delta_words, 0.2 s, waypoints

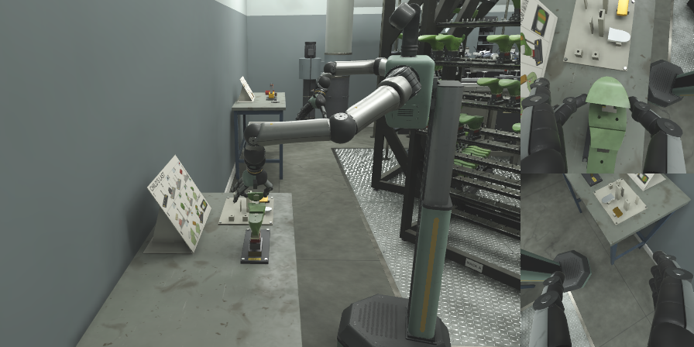R 265 441 2180, -31 78 -54, -87 -1 49, 126, tips 0 -75 145, 23 74 147, 0 74 147, -23 74 147. L -27 593 1517, -1 85 52, 100 0 3, 55, tips 0 38 145, 23 -87 141, 0 -35 146, -23 -78 145. Base. Camera 773, 0 32 95, 100 1 0

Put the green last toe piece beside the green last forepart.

R away 1 L right 2 down 5 near 2 tipaway 0 close 14t500478495m500534489r500500500 B500499500
